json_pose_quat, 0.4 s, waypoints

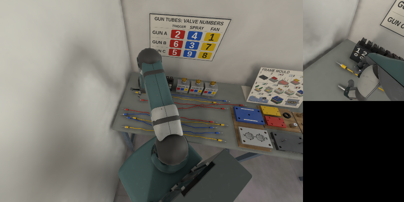R 607 -196 83, 16 26 -95, 69 -72 -8, 12, tips 18 27 106, 17 66 108, 7 43 74. Base. Head -37 55. Camera -2 130 953, 46 -34 -82, -60 -80 0
{"arm": {"position": [0.607, -0.196, 0.083], "rotation": [0.091, -0.919, -0.363, -0.124], "gripper": 0.012, "thumb": [0.018, 0.027, 0.106], "index": [0.017, 0.066, 0.108], "middle": [0.007, 0.043, 0.074]}, "base": [0.000, 0.000, 0.000], "head": [-0.638, 0.961]}

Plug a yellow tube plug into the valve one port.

{"arm": {"position": [0.662, -0.242, 0.042], "rotation": [0.061, -0.922, -0.346, -0.161], "middle": [0.007, 0.044, 0.073]}}
